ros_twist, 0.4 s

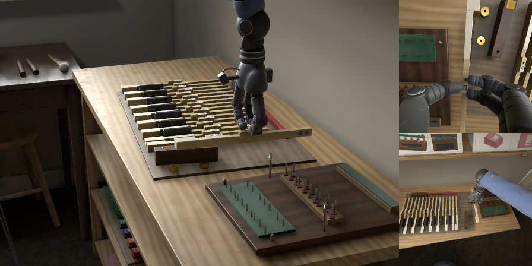R 786 -494 113, 0 1 -100, 6 100 1, 5, tips 0 -15 159, 15 13 160, -15 13 160. Base. Camera 173 -1884 714, 30 88 -37, 94 -33 -1

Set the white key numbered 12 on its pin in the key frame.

twist: {linear: {x: 0.046, y: -0.274, z: 0.014}, angular: {x: 0.00, y: 0.00, z: 0.08}}
gripper: {position: 0.000}
thumb: {thumb_x: 0.000, thumb_y: 0.000, thumb_z: 0.000}
index: {index_x: 0.000, index_y: 0.000, index_z: 0.000}
middle: {middle_x: 0.000, middle_y: 0.000, middle_z: 0.000}
cmd_vel: {linear: {x: 0.000, y: 0.000}, angular: {z: 0.000}}
